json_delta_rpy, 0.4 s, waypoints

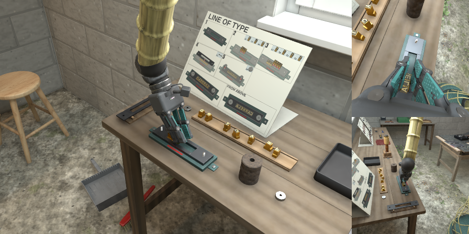R 707 -331 811, -3 -51 -86, -100 7 -1, 15. Base. Camera 151 -764 1416, 62 50 -61, 64 -77 0

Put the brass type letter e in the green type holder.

{"arm": {"position": {"x": 3.5, "y": -5.2, "z": 22.5}, "rotation": {"roll": 0.6, "pitch": -0.1, "yaw": 1.8}, "grip": 0.27}, "base": {"forward": 0.0, "left": 0.0, "turn_left": 0.1}}
